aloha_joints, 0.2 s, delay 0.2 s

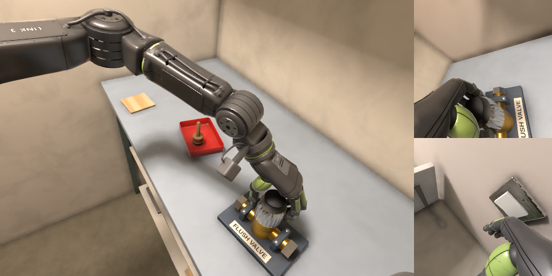R joints 29 7 -4 123 -13 -59 91, 590 -226 1211, 90 42 -7, 43 -87 25, 96, tips 15 -12 123, 21 106 124, 4 106 125, -13 107 122, -28 104 102. L joints 86 20 -100 81 78 -42 16, 553 -21 923, -1 0 -100, -64 77 1, 50, tips 15 -15 124, 21 -82 125, 4 -80 126, -13 -74 122, -27 -76 110. Torso joints 447. Camera 290 -188 1359, 37 64 -67, 89 -46 6
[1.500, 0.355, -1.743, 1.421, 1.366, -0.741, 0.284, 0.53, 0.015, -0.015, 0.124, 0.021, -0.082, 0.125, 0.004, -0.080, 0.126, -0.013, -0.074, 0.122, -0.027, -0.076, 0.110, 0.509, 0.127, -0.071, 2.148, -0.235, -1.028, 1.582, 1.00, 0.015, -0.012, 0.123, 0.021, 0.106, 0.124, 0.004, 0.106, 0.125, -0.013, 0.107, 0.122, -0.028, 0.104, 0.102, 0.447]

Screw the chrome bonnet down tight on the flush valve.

[1.406, 0.284, -1.568, 1.122, 1.879, -0.949, -0.758, 0.37, 0.018, -0.047, 0.116, 0.020, -0.062, 0.122, 0.005, -0.069, 0.123, -0.013, -0.074, 0.122, -0.027, -0.076, 0.110, 0.507, 0.127, -0.071, 2.148, -0.235, -1.026, 1.582, 1.00, 0.015, -0.012, 0.123, 0.021, 0.106, 0.124, 0.004, 0.106, 0.125, -0.013, 0.107, 0.122, -0.028, 0.104, 0.102, 0.448]
